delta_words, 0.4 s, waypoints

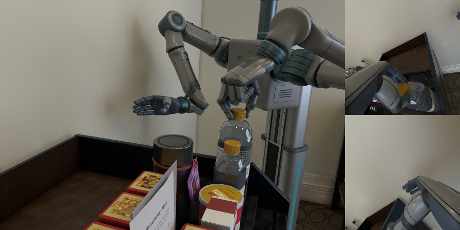R -76 274 1021, -44 5 -90, -90 -10 43, 92, tips 15 -6 122, 22 100 120, 4 101 122, -13 101 119, -28 99 100. L 149 189 671, 0 100 0, 98 0 20, 24, tips 15 -23 122, 24 -61 122, 6 -64 123, -8 -28 64, -17 -31 56. Camera 447, 1 28 96, 100 -2 0

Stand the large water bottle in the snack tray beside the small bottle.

R up 1 tipaway 0 close 1t500500500i500500500m500500500r500500500 L down 4 away 1 tipaway 0 close 14t502468487i497515495m499518491r500500499l501501501
